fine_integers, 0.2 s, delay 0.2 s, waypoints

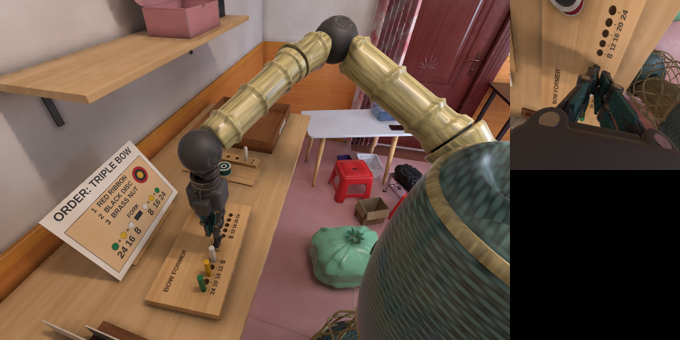R 508 241 130, 0 0 -100, -81 -59 0, 9. Base. Camera 125 431 646, 59 -51 -63, -66 -75 -2
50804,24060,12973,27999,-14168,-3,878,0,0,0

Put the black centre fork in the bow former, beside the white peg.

50858,24033,12010,28003,-14167,-2,0,-9,2,-8
